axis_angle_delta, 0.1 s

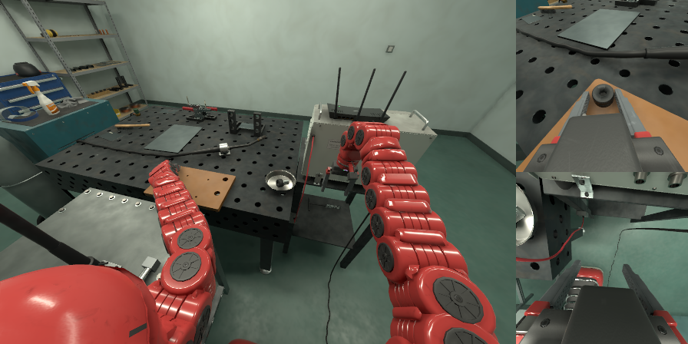R 718 -159 107, 0 0 -100, 0 -100 0, 80. L 745 649 35, 65 50 -57, 60 -80 -1, 48. Camera 167 22 630, 73 19 -65, 25 -97 0

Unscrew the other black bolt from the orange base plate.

right position: 0.0 0.1 0.0; rotation: 0.30 -0.64 0.71 0.1
left position: 0.1 -0.1 0.0; rotation: -0.02 -0.01 -1.00 16.4
